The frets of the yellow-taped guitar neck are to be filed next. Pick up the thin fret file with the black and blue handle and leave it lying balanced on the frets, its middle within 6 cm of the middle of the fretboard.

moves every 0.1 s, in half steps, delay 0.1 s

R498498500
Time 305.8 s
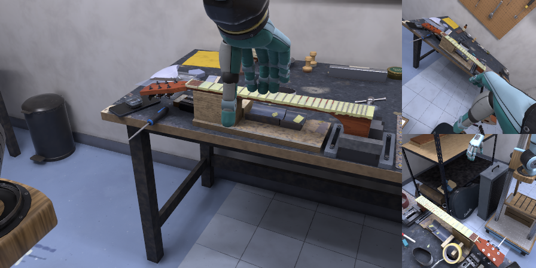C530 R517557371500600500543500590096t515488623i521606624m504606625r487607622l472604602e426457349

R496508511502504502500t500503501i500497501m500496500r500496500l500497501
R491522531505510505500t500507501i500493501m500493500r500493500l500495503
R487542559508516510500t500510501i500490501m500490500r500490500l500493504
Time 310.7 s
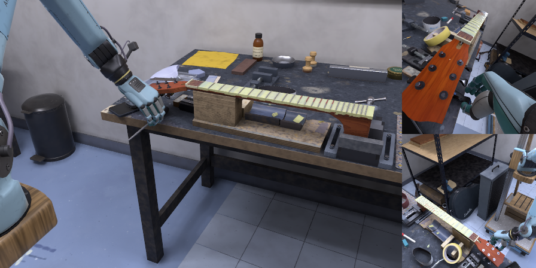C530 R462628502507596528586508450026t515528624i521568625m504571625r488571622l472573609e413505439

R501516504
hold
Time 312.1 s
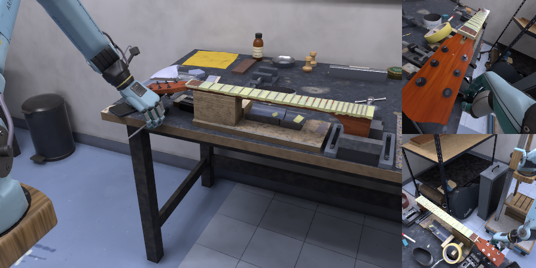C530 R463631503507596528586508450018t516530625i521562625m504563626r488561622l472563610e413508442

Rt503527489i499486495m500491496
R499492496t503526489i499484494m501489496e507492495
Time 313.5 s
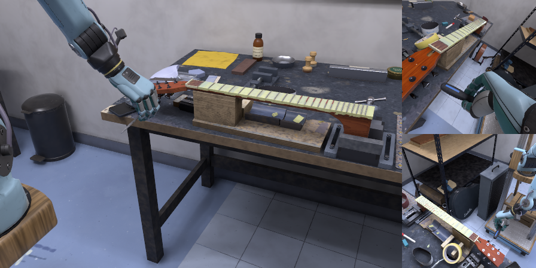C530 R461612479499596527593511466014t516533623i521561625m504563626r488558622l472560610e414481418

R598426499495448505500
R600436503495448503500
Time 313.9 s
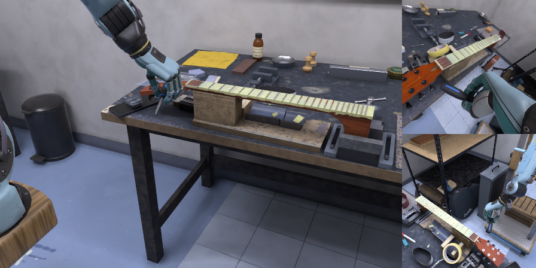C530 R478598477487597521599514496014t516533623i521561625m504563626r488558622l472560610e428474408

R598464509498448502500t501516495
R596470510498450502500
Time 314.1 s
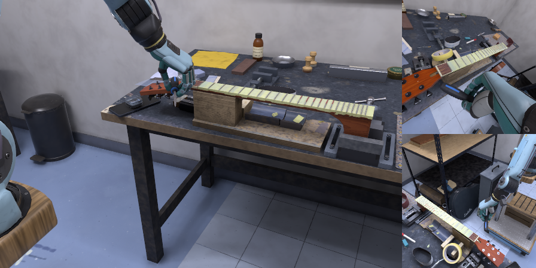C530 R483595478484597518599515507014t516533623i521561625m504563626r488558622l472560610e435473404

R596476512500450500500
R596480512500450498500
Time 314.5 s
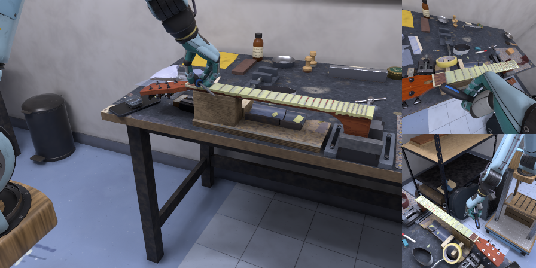C530 R500591480479597511592516536014t515533624i521561625m504563626r488558622l472560610e452474398

R596492512504448499500
R596492512507450497500e646558431
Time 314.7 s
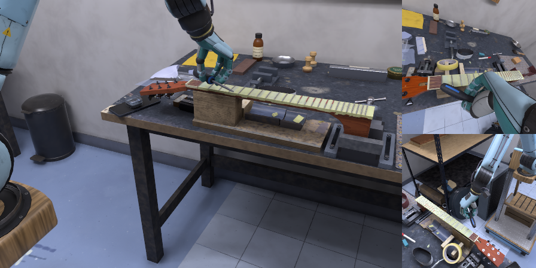C530 R508590481478597508586516549014t515533624i521561625m504563626r488558622l472560610e462476395

R596494512509450498500e649572426
R598494509508450500500e649586424
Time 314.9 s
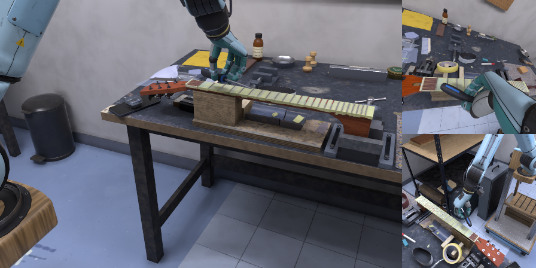C530 R515590482477597506578515561014t516533624i521561625m504563626r488558622l472560610e473480390

R601496507510450500500e645602425
R600502501510452500500
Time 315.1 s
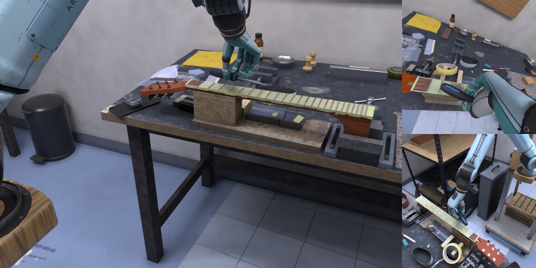C530 R523590483477597504569513571014t516533624i521561625m504563626r488558622l472560610e485486385

R597510494510458500500
R585516487508468500500
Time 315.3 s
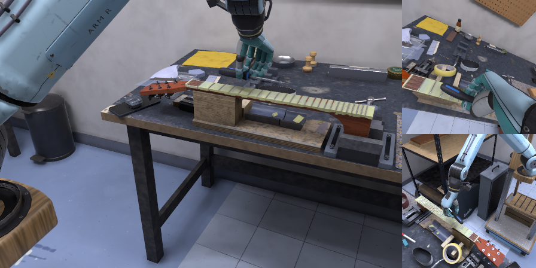C530 R529590484477597503561512578014t516533624i521561625m504563626r488558622l472560610e496495379

R567520484506478501500
R544516485
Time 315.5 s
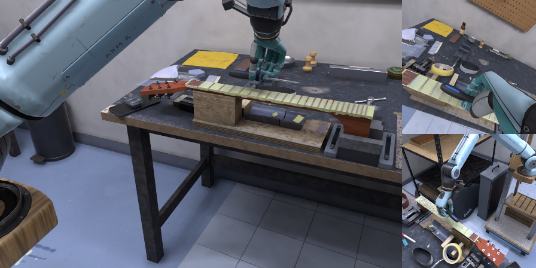C530 R539591483476597503550510586014t516533624i521561625m504563626r488558622l472560610e504503375

R525510489502494500500
hold
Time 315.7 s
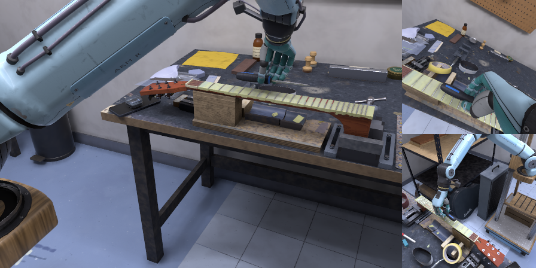C530 R543593482475597503546509588014t516533624i521561625m504563626r488558622l472560610e508508373

hold
hold
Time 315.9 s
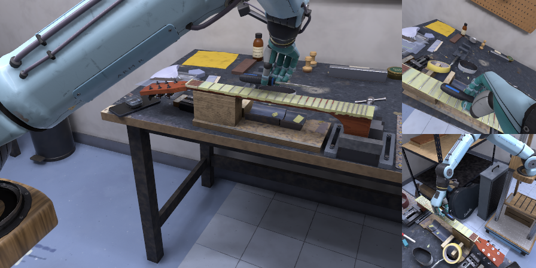C530 R545593481475597503545509589014t516533624i521561625m504563626r488558622l472560610e509510372

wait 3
R494496501
R491496502
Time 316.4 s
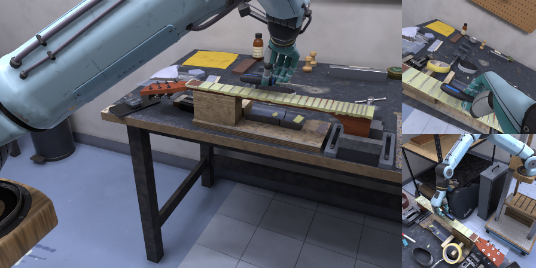C530 R545594481476597503545509589014t516533624i521561625m504563626r488558622l472560610e509510372

hold
hold
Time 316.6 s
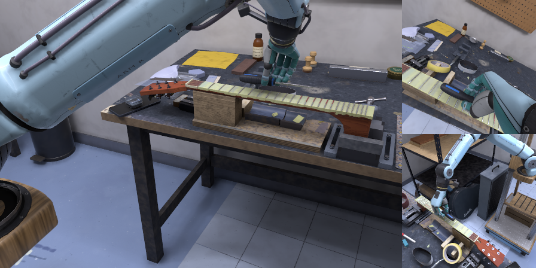C530 R544594481476597503545509589014t516533624i521561625m504563626r488558622l472560610e509510372

hold
R498510500500498500500
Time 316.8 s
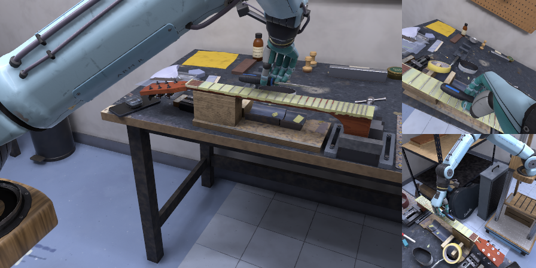C530 R544594482476597503545509589014t516533624i521561625m504563626r488558622l472560610e509510372

R498522500502494502500
R498532500
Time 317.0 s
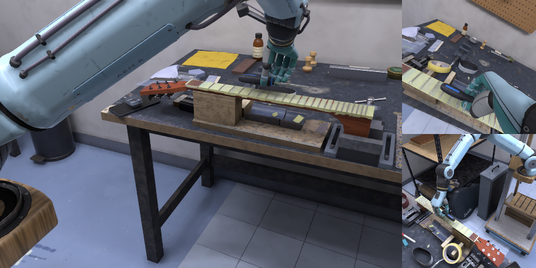C530 R544594482476597503545509589014t516533624i521561625m504563626r488558622l472560610e509510373

R498530498
R498520500
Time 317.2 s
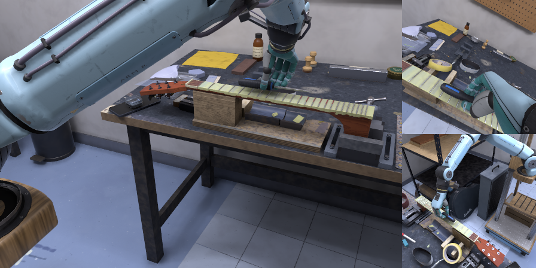C530 R544597482474597503543509590014t516533624i521561625m504563626r488558622l472560610e510512372

R496514499
R496506499
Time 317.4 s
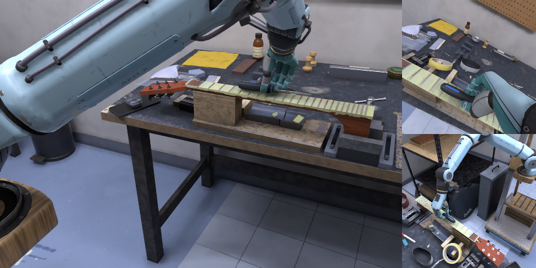C530 R544599482474597503543509590014t516533624i521561625m504563626r488558622l472560610e511514373

hold
hold
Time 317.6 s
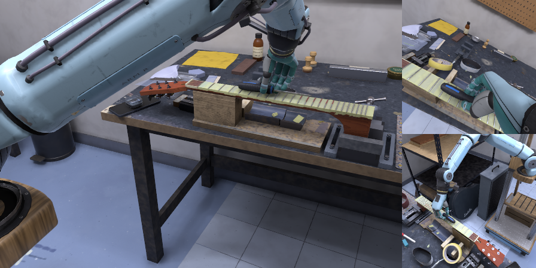C530 R544599482475597503543508590014t516533624i521561625m504563625r488558622l472560610e511514373

Rt500508498i500495498m500496498
R497500497t499500500i500499500m500499500
R497498497t500499500i500501500m500501500r500501500l500501500
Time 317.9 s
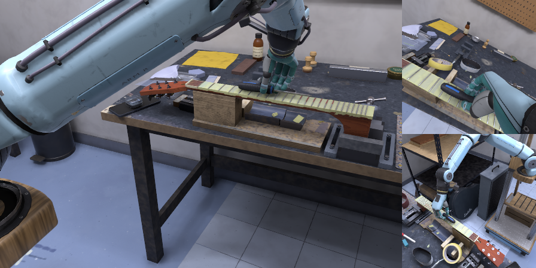C530 R544599482475597503543508590014t516532624i521561625m504563625r488558622l472560610e511514373

R497496497
R497494497t500500499i500502500m500502500r500502500l500502500
